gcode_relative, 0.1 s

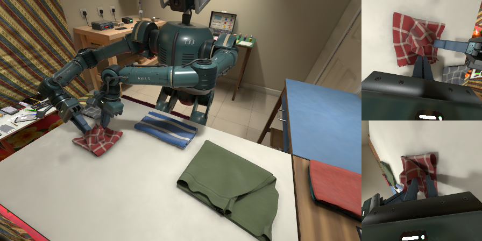R 559 -181 795, 10 74 -66, 0 -66 -75, 22. L 519 -121 824, 20 -25 -95, -21 -96 21, 2. Base. Camera 889 336 1275, -73 -27 -62, -40 91 7

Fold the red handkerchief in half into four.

T1 G91 G1 X1.3 Y-7.1 Z6.0 A-1.4 B0.1 C-1.4 S26.6
T2 G91 G1 X0.0 Y0.0 Z0.0 A0.0 B0.0 C0.0 S3.4
